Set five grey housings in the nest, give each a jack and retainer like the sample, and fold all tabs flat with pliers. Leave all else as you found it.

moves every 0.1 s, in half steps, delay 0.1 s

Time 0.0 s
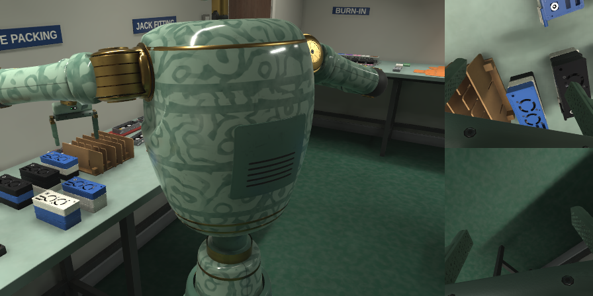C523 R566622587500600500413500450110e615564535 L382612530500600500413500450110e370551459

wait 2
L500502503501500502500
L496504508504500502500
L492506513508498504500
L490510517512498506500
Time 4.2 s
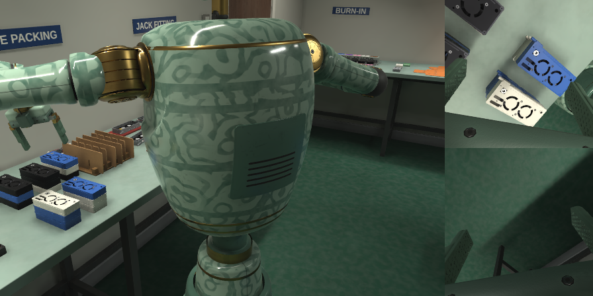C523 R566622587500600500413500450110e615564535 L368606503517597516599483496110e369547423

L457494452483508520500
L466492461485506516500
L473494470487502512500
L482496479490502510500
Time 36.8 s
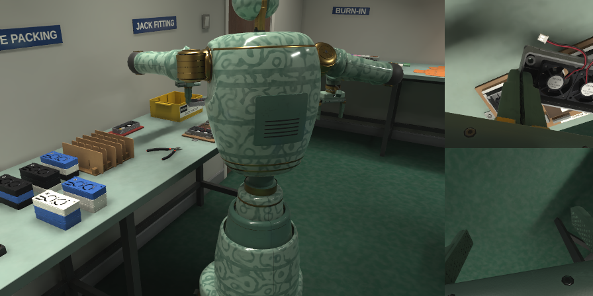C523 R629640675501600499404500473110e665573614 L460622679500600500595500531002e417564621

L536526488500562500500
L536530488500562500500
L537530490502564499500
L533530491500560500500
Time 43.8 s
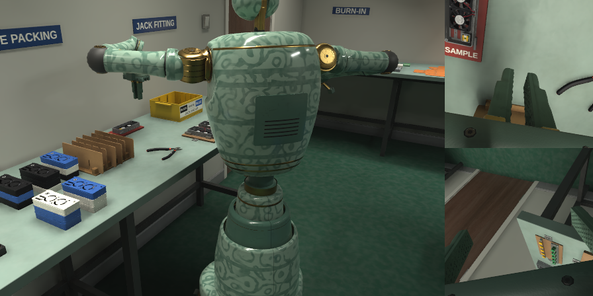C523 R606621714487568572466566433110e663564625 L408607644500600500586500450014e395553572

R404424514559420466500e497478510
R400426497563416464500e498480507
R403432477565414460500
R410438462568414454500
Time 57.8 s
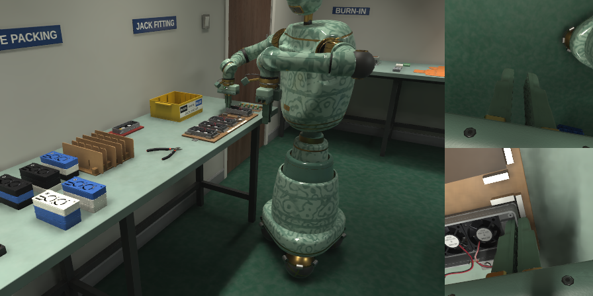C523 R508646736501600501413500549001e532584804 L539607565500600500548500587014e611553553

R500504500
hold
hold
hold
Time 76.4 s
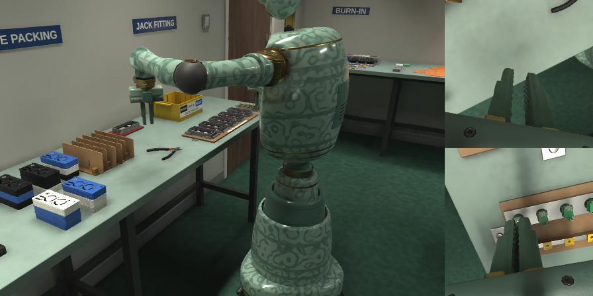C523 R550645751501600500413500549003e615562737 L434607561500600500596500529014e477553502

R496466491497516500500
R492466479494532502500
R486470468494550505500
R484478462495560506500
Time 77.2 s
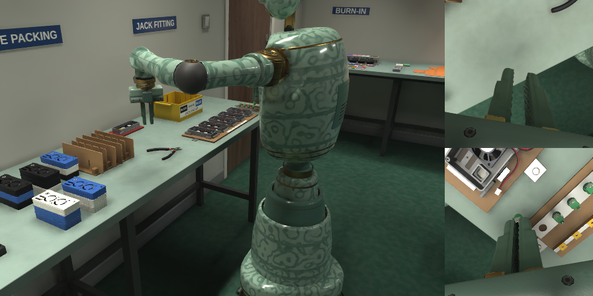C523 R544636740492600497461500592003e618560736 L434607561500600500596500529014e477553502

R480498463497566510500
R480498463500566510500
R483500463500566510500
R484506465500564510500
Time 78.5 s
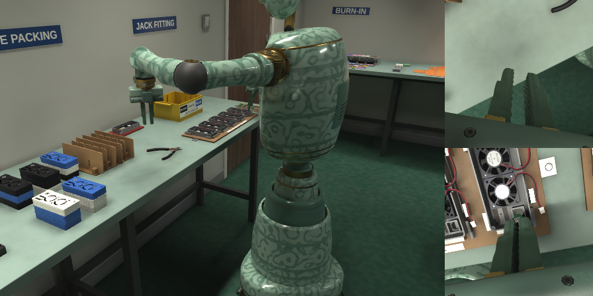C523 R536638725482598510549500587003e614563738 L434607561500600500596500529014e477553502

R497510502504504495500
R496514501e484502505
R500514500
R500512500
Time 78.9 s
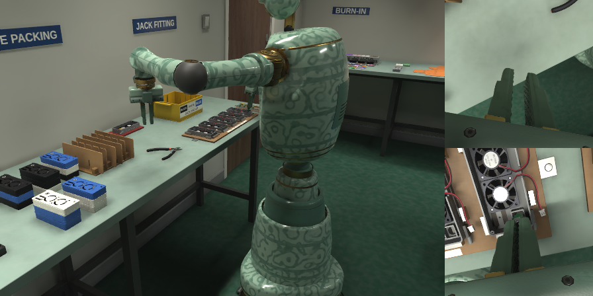C523 R536641725484598512550497587003e611564738 L434607561500600500596500529014e477553502

R500512500
R501508502
R501504502
R500502500
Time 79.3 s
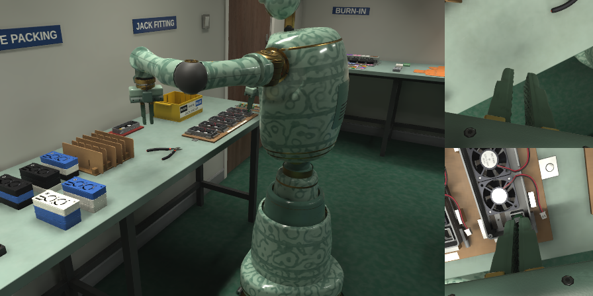C523 R536643726484598512550498587003e610564738 L434607561500600500596500529014e477553502

R500500497
R500500497499500498500
R501502502498500497500
R500500503497500492500
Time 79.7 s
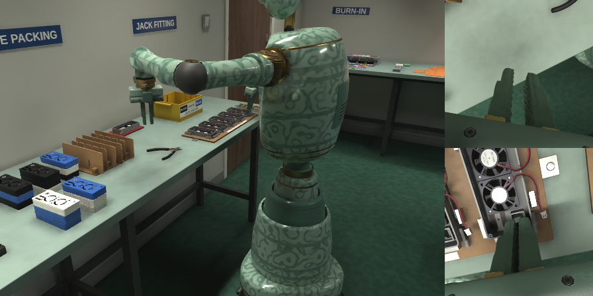C523 R536643725485598511550498587003e610564739 L434607561500600500596500529014e477553502

R498500501494500489500
R497502500493500488500
R498502501493500488500
R498500501494500489500
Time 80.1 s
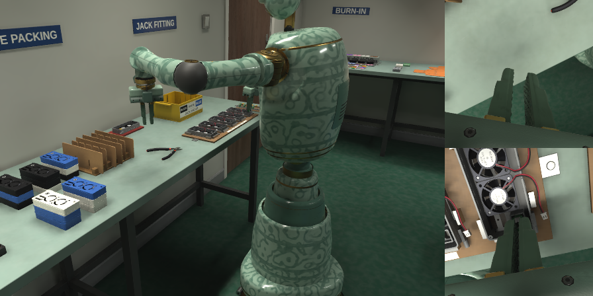C523 R535644726493599507550497587003e606565739 L434607561500600500596500529014e477553502

R498500501496500491500
hold
hold
hold
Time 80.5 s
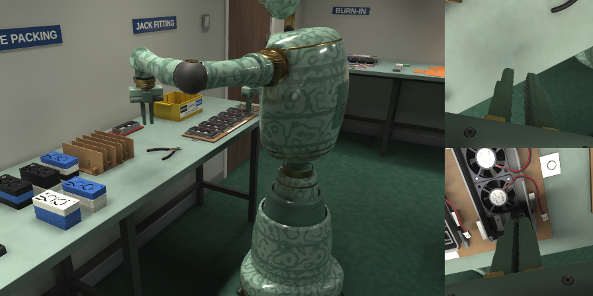C523 R535644726498600504550497587003e603566740 L434607561500600500596500529014e477553502

R500502497500500503500
R499504498501500504500
R501502502502500503500
R502500503
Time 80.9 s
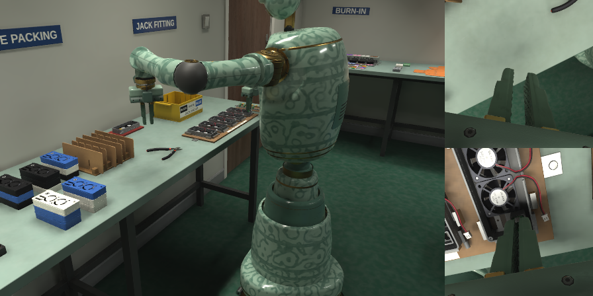C523 R535645726496600505550498587003e604566740 L434607561500600500596500529014e477553502

R500500500501500502500
R499502498
R500502500499500498500
R501500502498500497500
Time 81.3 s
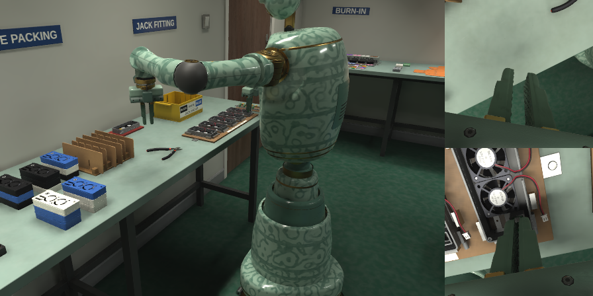C523 R535645726496600506550497587003e604566740 L434607561500600500596500529014e477553502

R500500500498500497500
R499500498498500494500
R499500498497500492500
R498500501495500494500
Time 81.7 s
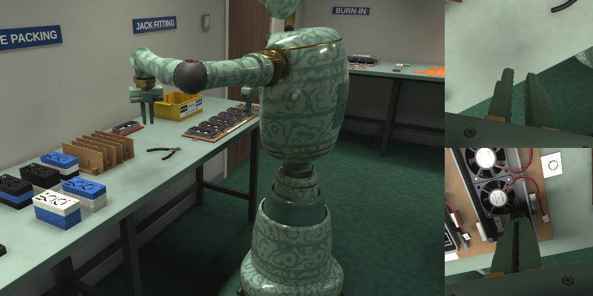C523 R535645726500600504549497587003e602566740 L434607561500600500596500529014e477553502

R500500503
R501500502
hold
hold
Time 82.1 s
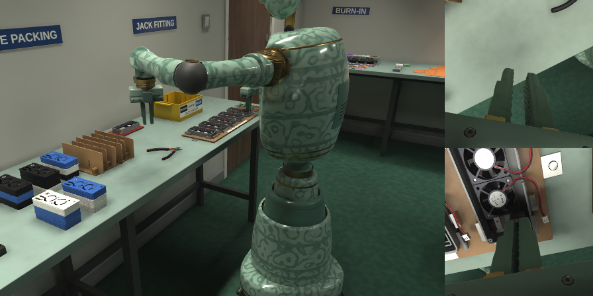C523 R535645726502600502549498587003e601566740 L434607561500600500596500529014e477553502

hold
R500498500500500500510
hold
hold
hold
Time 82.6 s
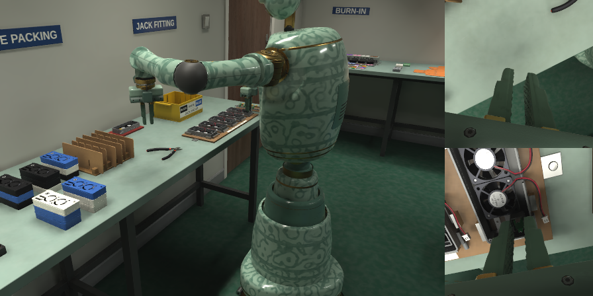C523 R535645726502600502549498587013e601566740 L434607561500600500596500529014e477553502

hold
R502496499
R502492499
hold
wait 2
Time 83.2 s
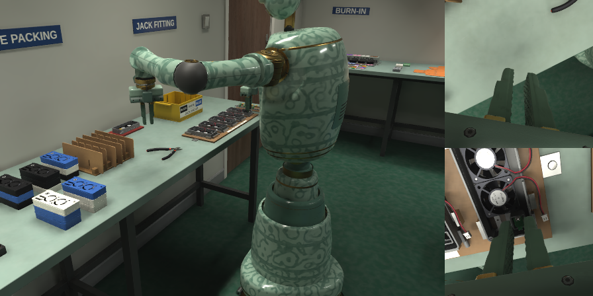C523 R535644726502600502549498587013e601566740 L434607561500600500596500529014e477553502

R500498500
R500494500
R505488506
R512484516502500503500
R524480539504500509500
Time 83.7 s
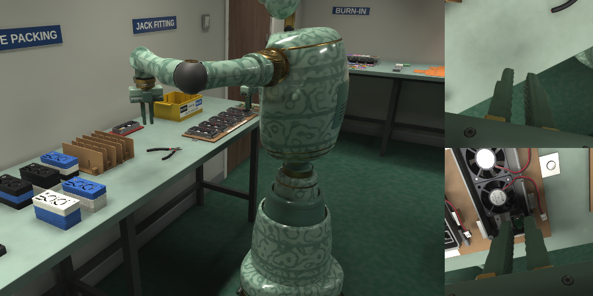C523 R535643727502600502550498587013e602566740 L434607561500600500596500529014e477553502

R537478567505500514504
R549482586508500517500
R553486592510500520500
R554490597510498520500
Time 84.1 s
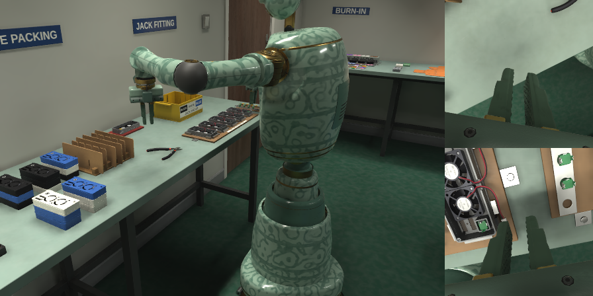C523 R542639739493600506550499587017e615561737 L434607561500600500596500529014e477553502

R550496590509498518503
R541500572506500515500
R527502547506500511500
R514502522
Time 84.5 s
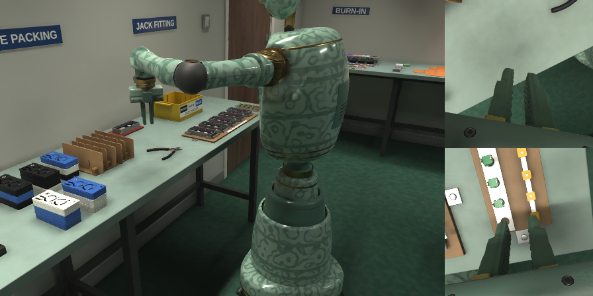C523 R553638758479597511549500587020e628557731 L434607561500600500596500529014e477553502

hold
hold
hold
hold
R500506500
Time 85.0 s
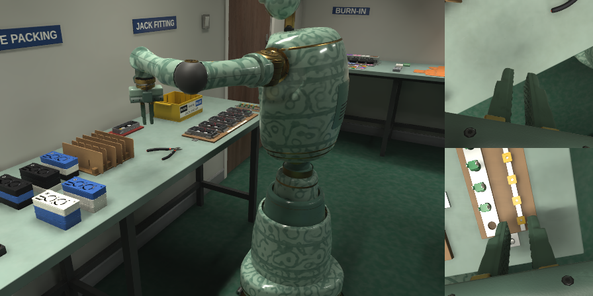C523 R555638761477597513549500587020e630556731 L434607561500600500596500529014e477553502

R502516499
R502530499
R502538499
R502538499
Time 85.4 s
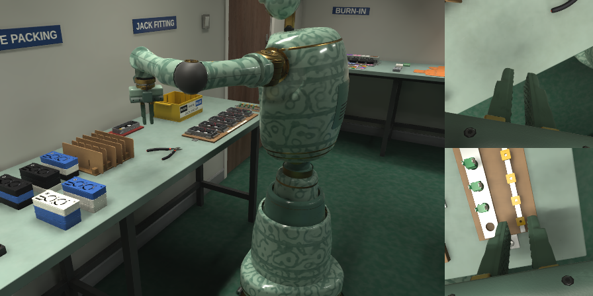C523 R555642761478597513549500587020e628557731 L434607561500600500596500529014e477553502

R502532499
R502522499
R502514499
hold
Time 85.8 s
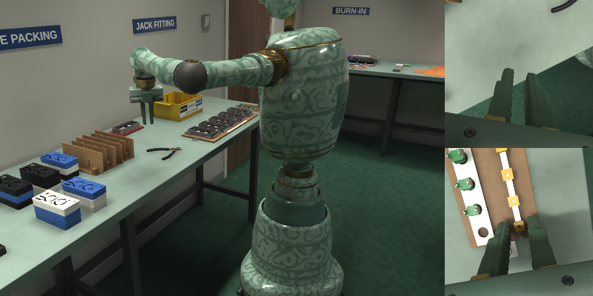C523 R555649761477597513549500587020e626558733 L434607561500600500596500529014e477553502

hold
hold
R500498500500502500480
hold
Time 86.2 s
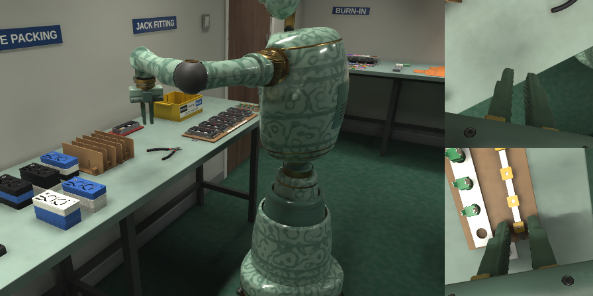C523 R555650761477597513549500587020e626558733 L434607561500600500596500529014e477553502

hold
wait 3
R503496500
R502490499
R497478492499500498500
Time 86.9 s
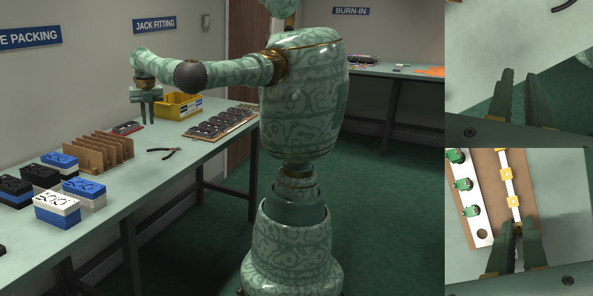C523 R555650761478597513549500587010e626558733 L434607561500600500596500529014e477553502

R489470481499500496500
R474470455496500491500
R459472431492500486500
R447478412490500483500
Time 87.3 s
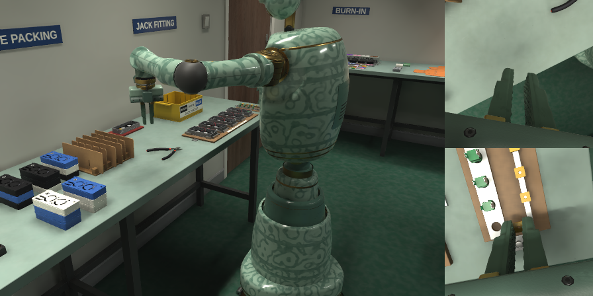C523 R552644756481597512549499587010e626558733 L434607561500600500596500529014e477553502

R443486403489498481500
R445494402489498481500e420520527
R449498411490500483500
R464502437493500488500
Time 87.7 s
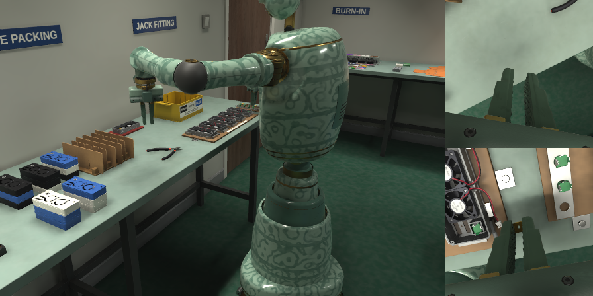C523 R540641736494600504549500587010e612562738 L434607561500600500596500529014e477553502

R480508463494500492500
R491506482
hold
hold
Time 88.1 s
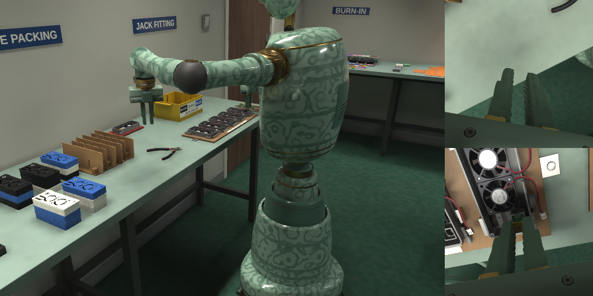C523 R534642726501600500549500587010e602565740 L434607561500600500596500529014e477553502

hold
R503502500
R503506500501500502500
R503510500503500500500
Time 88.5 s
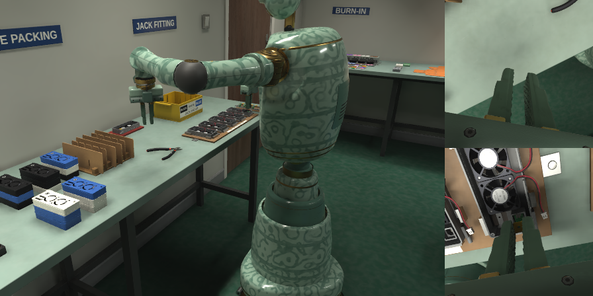C523 R535642726500600500549500587010e602565740 L434607561500600500596500529014e477553502

R502510499
R500508500
hold
R500502500
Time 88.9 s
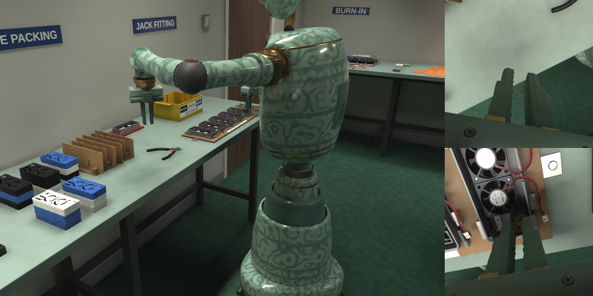C523 R535645726500600501549499587010e602565740 L434607561500600500596500529014e477553502

R500504500
hold
R500502500
hold
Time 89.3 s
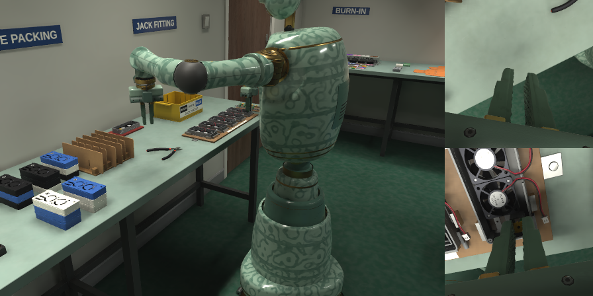C523 R535645726500600501549499587010e602566740 L434607561500600500596500529014e477553502

hold
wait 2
R500498500
hold
R502498499500500500510
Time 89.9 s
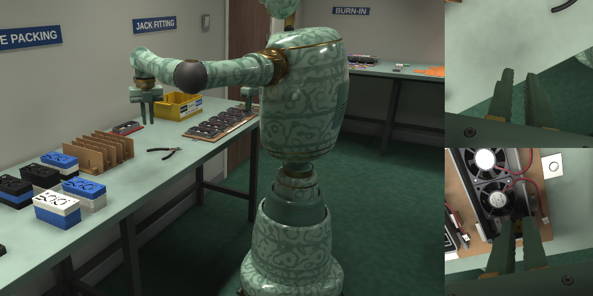C523 R535645726500600501549499587010e601566740 L434607561500600500596500529014e477553502

R502498499500500500506
hold
hold
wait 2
R500496500
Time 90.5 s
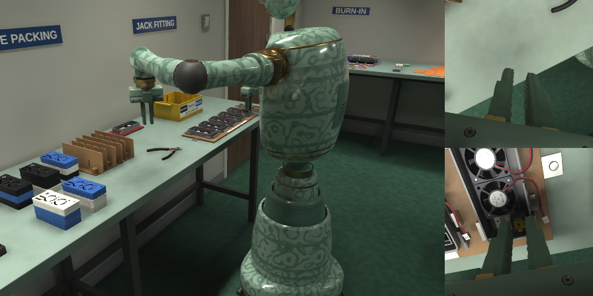C523 R535645726500600501549499587016e602566740 L434607561500600500596500529014e477553502

R501492502
R502486503500494500500
R503482508500486500500
R507482520500468500500
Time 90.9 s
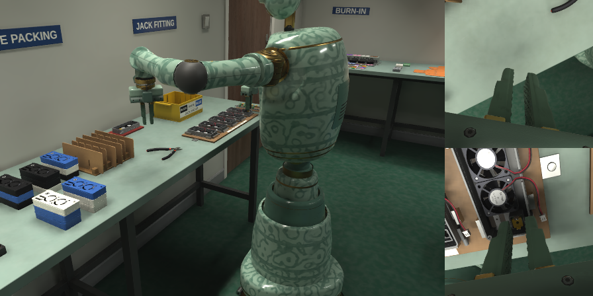C523 R535643727500600501546499589016e602565740 L434607561500600500596500529014e477553502

R510486530500452500500
R512490536500442500500
R511492539500436500500
R513494540500436500500
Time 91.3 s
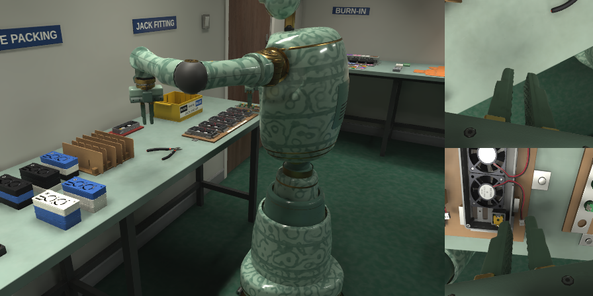C523 R537640733500600501511499599016e605563740 L434607561500600500596500529014e477553502

R513496540500436500500
R513498540500434500500
R513498540500434500500
R513496540502434499500
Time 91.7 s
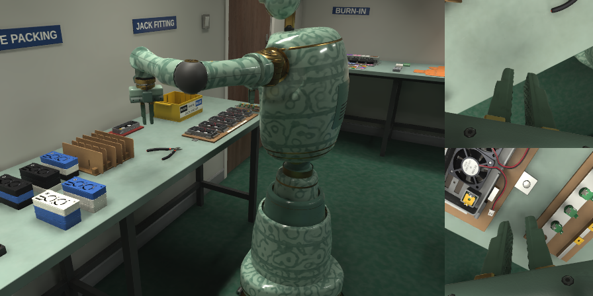C523 R540640742500600500463500593016e608562739 L434607561500600500596500529014e477553502

R513498540502434499503
R513502540502436499500
R513504538502440499500
R511504529500452500500
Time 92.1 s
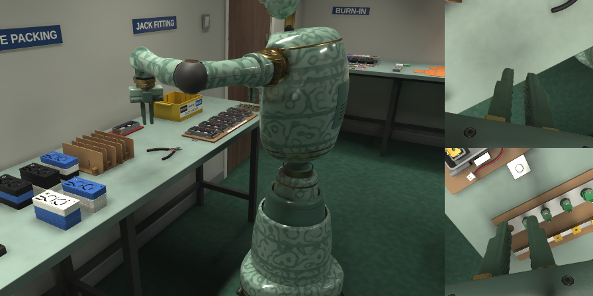C523 R542640751501600501425500566019e610562739 L434607561500600500596500529014e477553502

R507502520500468500500
R503500510502484499500
R500500503502494499500
hold
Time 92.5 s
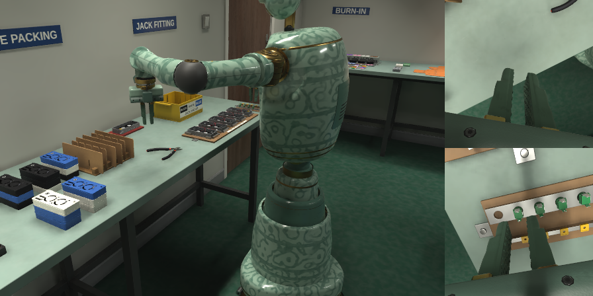C523 R543640755501600501413501549019e610562739 L434607561500600500596500529014e477553502

hold
R502506499
R502514499498502501500
R502520499
R502524499
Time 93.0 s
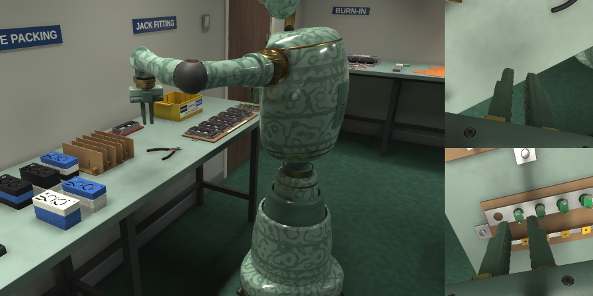C523 R543642755501600501413501549019e610562739 L434607561500600500596500529014e477553502

R502520499
R500512500
R500506500
hold
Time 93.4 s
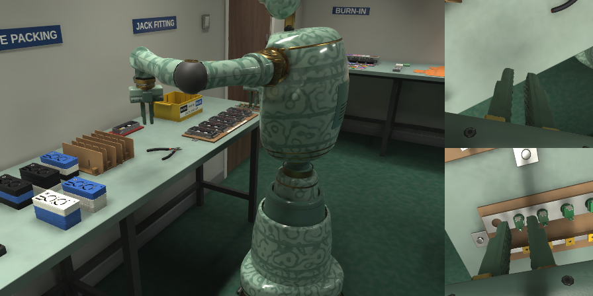C523 R544646754501600500413501549019e609563739 L434607561500600500596500529014e477553502

hold
R500498500500500500481
hold
hold
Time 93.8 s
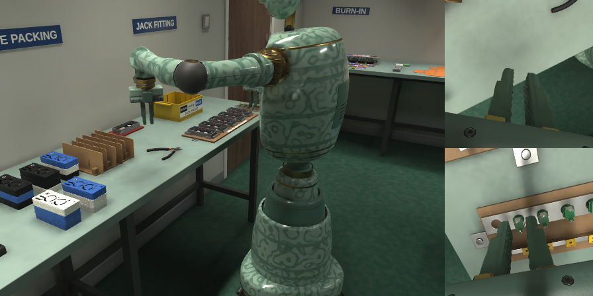C523 R544647754501600500413501549003e608563739 L434607561500600500596500529014e477553502

hold
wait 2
R502492499
R502484499
R500474493498506501500
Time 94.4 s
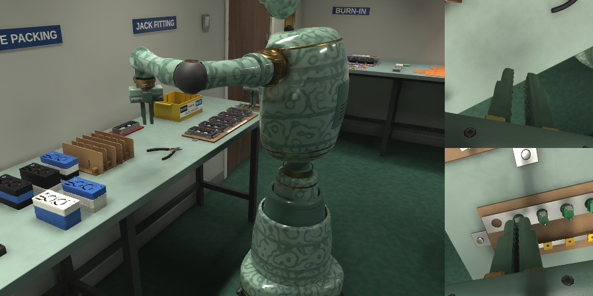C523 R544646754501600500413501549003e609563739 L434607561500600500596500529014e477553502

R494466482498516501500
R487464462497532502500
R480470443494548505500
R476478431492560506500
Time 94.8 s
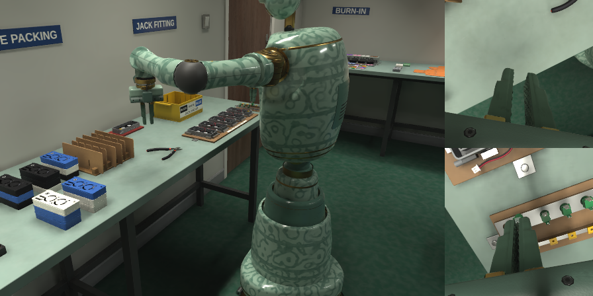C523 R541639749499600499423500564003e610562739 L434607561500600500596500529014e477553502

R475486426492564506500
R474492427495566506500e492496503
R474496427496566508500
R472496429497566510500
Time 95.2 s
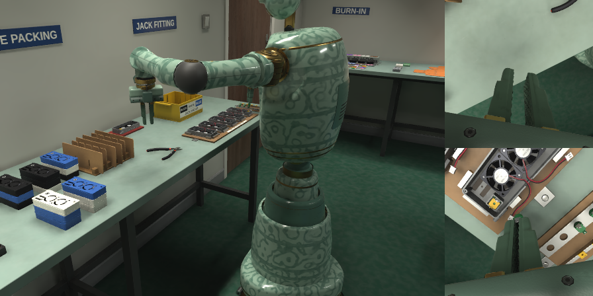C523 R535636733493600497461500592003e610561739 L434607561500600500596500529014e477553502

R475500429497566510500
R474500427499566508500
R473502430502566509500
R474510432502564509500
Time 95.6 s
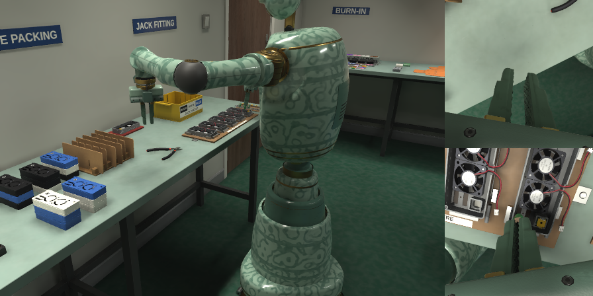C523 R529636718486599502509499600003e605563740 L434607561500600500596500529014e477553502

R478518439500558507500
R485518456501544504500
R491516474501528504500e467512499
R498510487501514502500
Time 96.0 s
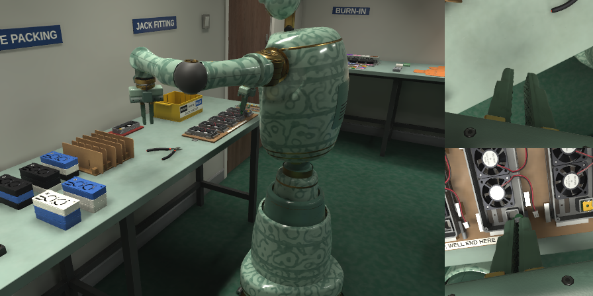C523 R525640706483598509545499589003e594568740 L434607561500600500596500529014e477553502

hold
R500500500500500500500
hold
hold
R502498499
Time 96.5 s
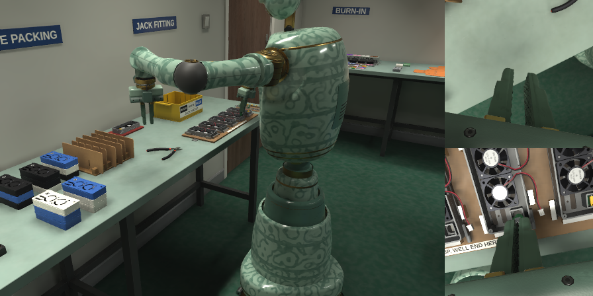C523 R525641705483598511549499587003e592569740 L434607561500600500596500529014e477553502

hold
R497504500498500501500
R496508501
R497510500498502501500
R498510501
R500508500
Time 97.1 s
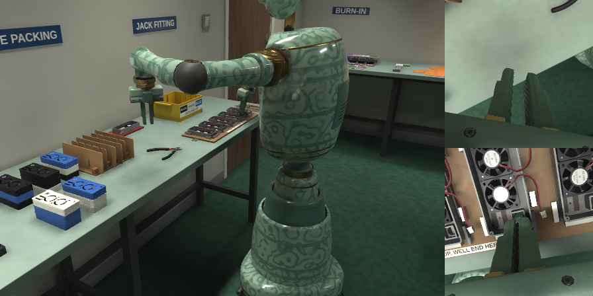C523 R524642705483598510549500587003e591569740 L434607561500600500596500529014e477553502

R501504502
R500502500
R500500497
R502500499499500498500
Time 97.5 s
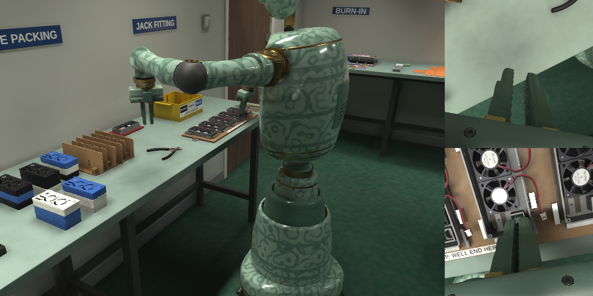C523 R524643706482598510549500587003e591570740 L434607561500600500596500529014e477553502

R503500500498498497500
R501500502495500494500
R498500501494500489500
R496502501493500488500
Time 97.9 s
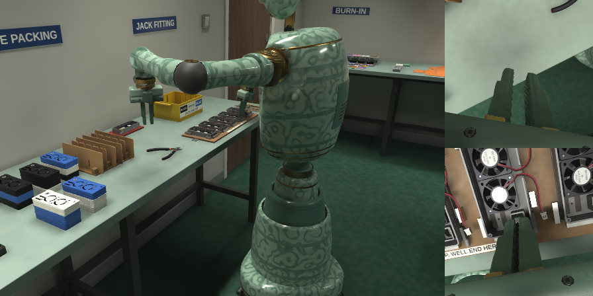C523 R524644705485599508549501587003e591570740 L434607561500600500596500529014e477553502

R496502501493500488500
R498500501494500489500
R498500501497500492500
R500500500498500497500
